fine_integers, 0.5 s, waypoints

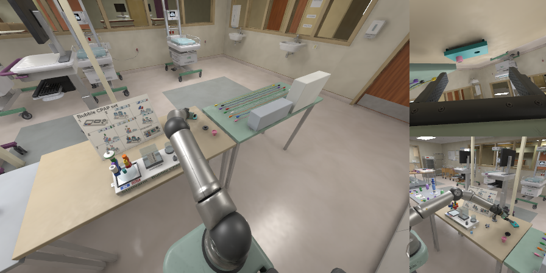R 852 -262 75, 68 -50 -54, 65 75 13, 108. Base. Camera 2 107 705, 61 -38 -69, -52 -85 0
85199,-26195,7477,8284,19868,-2752,10792,0,0,0

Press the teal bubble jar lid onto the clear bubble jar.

86510,-28976,5332,6537,20205,-3816,10792,1,9,0
